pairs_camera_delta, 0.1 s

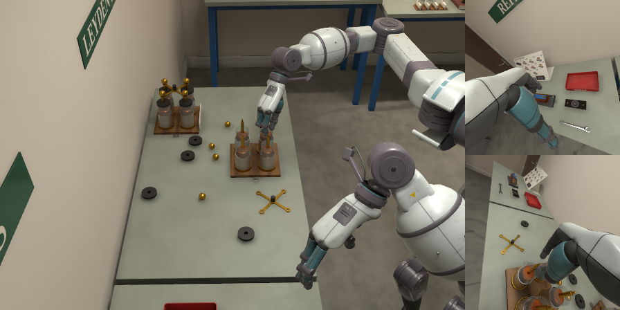R 130 -94 1725, -3 80 60, -59 47 -65, 10, tips 21 37 153, 24 80 155, 9 54 91. L 203 224 1030, 2 76 65, 79 -41 46, 119, tips 22 14 152, 30 -130 154, 6 -130 154. Base. Camera 1243, -1 -76 -65

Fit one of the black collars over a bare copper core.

R: position x=+0 y=+0 z=+0 grip=+2 thumb thumb_x=+0 thumb_y=-3 thumb_z=+1 index index_x=-1 index_y=+4 index_z=+1 middle middle_x=+0 middle_y=+0 middle_z=+4 | L: position x=+0 y=+0 z=+0 | base forward=+0 left=+0 turn_left=+0.0
